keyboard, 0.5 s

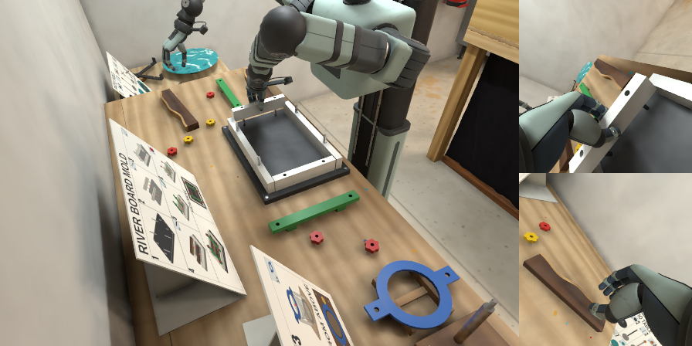R -326 509 1099, -1 100 -1, -87 -1 -49, 25, tips 13 20 104, 18 58 105, 3 58 105, -11 58 102. L -43 602 956, 2 100 1, 29 1 -96, 15, tips 13 -25 105, 18 -52 105, 4 -52 105, -10 -50 102. Base. Camera 681, -5 69 72, 100 7 0

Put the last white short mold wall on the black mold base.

L> f6 w1 x15
